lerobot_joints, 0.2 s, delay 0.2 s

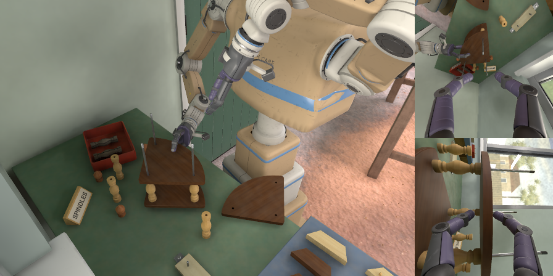R joints 18 31 -82 97 39 8 30, 391 -35 136, 73 68 8, -6 -5 100, 34, tips 0 -26 146, 0 25 146. L joints 137 30 -91 123 -71 24 62, 353 116 409, 33 -28 -90, 65 76 0, 41, tips 0 29 146, 0 -28 147. Torso joints 512. Base. Camera 687 590 802, -42 -62 -66, -83 56 0
{"right_j1.pos": 18.0, "right_j2.pos": 31.2, "right_j3.pos": -81.9, "right_j4.pos": 97.2, "right_j5.pos": 38.9, "right_j6.pos": 8.1, "right_j7.pos": 29.6, "right_grip.pos": 27, "right_thumb_x.pos": 0.0, "right_thumb_y.pos": -25.5, "right_thumb_z.pos": 145.6, "right_index_x.pos": 0.0, "right_index_y.pos": 25.4, "right_index_z.pos": 146.4, "left_j1.pos": 137.1, "left_j2.pos": 30.5, "left_j3.pos": -90.6, "left_j4.pos": 122.5, "left_j5.pos": -70.6, "left_j6.pos": 23.8, "left_j7.pos": 62.4, "left_grip.pos": 32, "left_thumb_x.pos": 0.0, "left_thumb_y.pos": 28.9, "left_thumb_z.pos": 146.0, "left_index_x.pos": 0.0, "left_index_y.pos": -28.5, "left_index_z.pos": 146.8, "t1.pos": 511.8, "forward.pos": 0.0, "left.pos": 0.0, "turn_left.pos": 0.0}

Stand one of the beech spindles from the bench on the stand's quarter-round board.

{"right_j1.pos": 14.8, "right_j2.pos": 42.6, "right_j3.pos": -83.2, "right_j4.pos": 107.7, "right_j5.pos": 38.7, "right_j6.pos": 7.8, "right_j7.pos": 28.4, "right_grip.pos": 33, "right_thumb_x.pos": 0.0, "right_thumb_y.pos": -29.5, "right_thumb_z.pos": 145.6, "right_index_x.pos": 0.0, "right_index_y.pos": 29.4, "right_index_z.pos": 146.4, "left_j1.pos": 127.7, "left_j2.pos": 36.9, "left_j3.pos": -94.1, "left_j4.pos": 133.9, "left_j5.pos": -67.9, "left_j6.pos": 7.5, "left_j7.pos": 64.5, "left_grip.pos": 34, "left_thumb_x.pos": 0.0, "left_thumb_y.pos": 29.4, "left_thumb_z.pos": 146.0, "left_index_x.pos": 0.0, "left_index_y.pos": -29.5, "left_index_z.pos": 146.8, "t1.pos": 511.8, "forward.pos": 0.0, "left.pos": 0.0, "turn_left.pos": 0.0}
